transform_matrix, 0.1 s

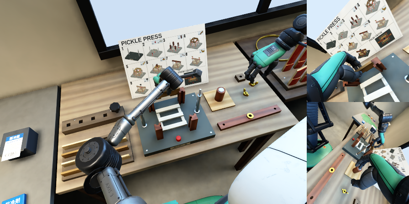R 494 -296 197, 0 0 -100, -4 100 0, 43, tips 15 18 125, 24 76 126, 6 76 126, -10 40 66, -22 39 60. L 587 54 136, 0 2 -100, -100 0 0, 4, tips 15 -38 124, 23 -57 125, 6 -57 125, -10 -43 56, -22 -42 51. Base. Camera 70 183 796, 59 -6 -81, -24 -97 -10
right matrix: -0.999 -0.041 -0.003 0.494 -0.041 0.999 0.002 -0.296 0.002 0.003 -1.000 0.197; gripper: 0.043; thumb: 0.015 0.018 0.125; index: 0.024 0.076 0.126; middle: 0.006 0.076 0.126; ring: -0.010 0.040 0.066; little: -0.022 0.039 0.060
left matrix: -0.001 -1.000 0.003 0.587 -1.000 0.001 0.018 0.054 -0.018 -0.003 -1.000 0.136; gripper: 0.004; thumb: 0.015 -0.038 0.124; index: 0.023 -0.057 0.125; middle: 0.006 -0.057 0.125; ring: -0.010 -0.043 0.056; little: -0.022 -0.042 0.051
base: 0.000 0.000 0.000

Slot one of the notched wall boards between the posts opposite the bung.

right matrix: -0.999 -0.041 -0.003 0.494 -0.041 0.999 0.002 -0.296 0.003 0.002 -1.000 0.197; little: -0.021 0.039 0.060
left matrix: -0.002 -1.000 0.004 0.587 -1.000 0.002 0.017 0.054 -0.017 -0.004 -1.000 0.110; gripper: 0.000; thumb: 0.016 -0.047 0.122; index: 0.023 -0.052 0.124; middle: 0.006 -0.053 0.123
